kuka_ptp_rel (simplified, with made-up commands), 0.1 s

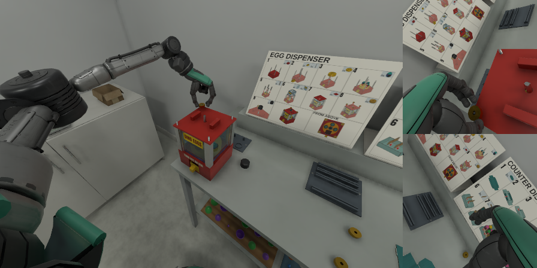R joints 129 94 -102 104 96 -74 -4, 459 -440 1086, -1 1 -100, 96 26 -1, 96, tips 15 -12 123, 24 106 124, 6 106 126, -10 41 66, -22 39 60. L joints 103 52 -90 72 113 -68 -37, 606 262 1026, -4 2 -100, -59 81 4, 28, tips 17 -22 124, 24 -65 125, 6 -66 125, -9 -41 58, -22 -40 52. Torso joints 248. Base. Head 25 34. Camera 133 37 1310, 68 35 -65, 42 -91 -5

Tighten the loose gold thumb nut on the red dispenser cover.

R: PTP_REL {A1 0.02, A2 -0.03, A3 0.02, A4 -0.06, A5 0.03, A6 -0.03, A7 -0.03}
R: GRIP(95.6)
L: PTP_REL {A1 2.58, A2 1.41, A3 -3.05, A4 4.98, A5 -7.76, A6 2.40, A7 15.79}
L: GRIP(26.3)
